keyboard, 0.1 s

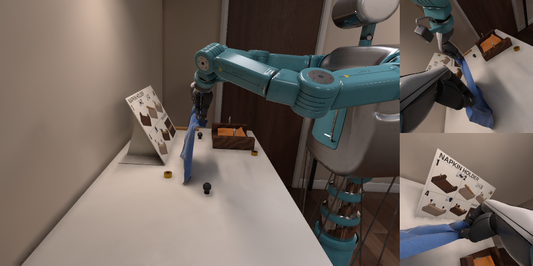R 3 206 1009, 0 100 1, -76 0 65, 0, tips 15 40 124, 23 50 126, 4 46 125. L 18 206 823, 0 100 0, 25 0 -97, 0, tips 13 -37 125, 18 -51 126, 4 -50 125. Base. Camera 436, 1 30 95, 100 -4 0

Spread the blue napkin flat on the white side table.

R> d14 f12 L> d13 f12 w1
